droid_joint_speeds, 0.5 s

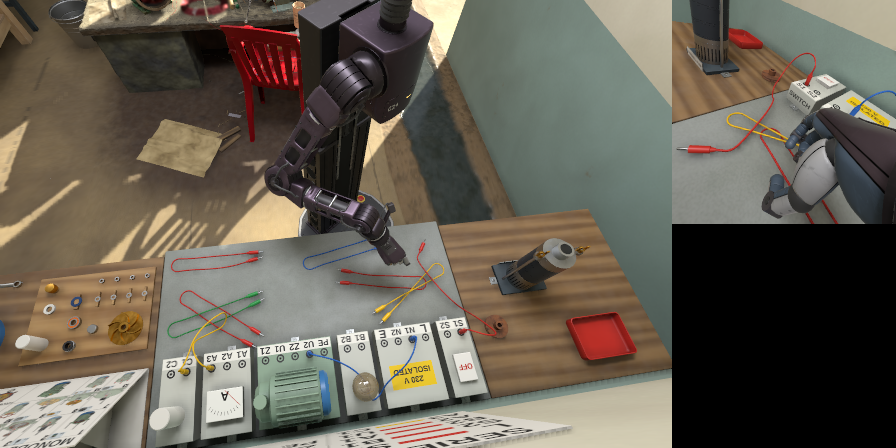R joints -19 33 -3 122 29 -55 36, 372 -197 92, 6 37 -93, 99 -15 0, 21, tips 13 16 90, 14 62 92, 5 37 63, -8 33 56, -18 33 50. Torso joints 788. Base. Camera 495 -618 1026, -31 33 -89, 68 73 3

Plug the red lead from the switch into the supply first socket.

[0.59, -0.05, -0.68, -0.60, 0.38, 0.22, -0.66, 0.74, 0.000, 0.000, 0.000, 0.000, 0.000, 0.000, 0.000, 0.000, 0.000, 0.000, 0.000, 0.000, 0.000, 0.000, 0.000, 0.000, 0.000, 0.000, 0.000]
